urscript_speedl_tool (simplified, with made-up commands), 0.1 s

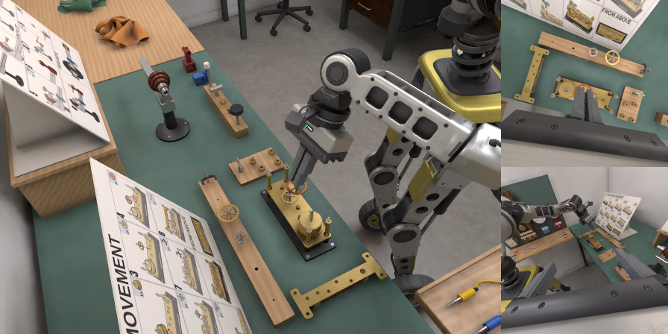R 61 341 943, 9 35 -93, -99 -1 -10, 110. L 53 538 470, -34 92 -21, -51 1 86, 3. Base. Camera 1536, -4 73 68, 100 6 0

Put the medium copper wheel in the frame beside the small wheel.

right: speedl(in_tool([0.000, 0.000, 0.000, 0.00, 0.00, 0.00]), a=5)
right: rq_move(0)
left: speedl(in_tool([-0.072, 0.033, 0.083, 0.00, 0.00, 0.00]), a=5)
left: rq_move(255)
set_base([0.000, 0.000, 0.00])
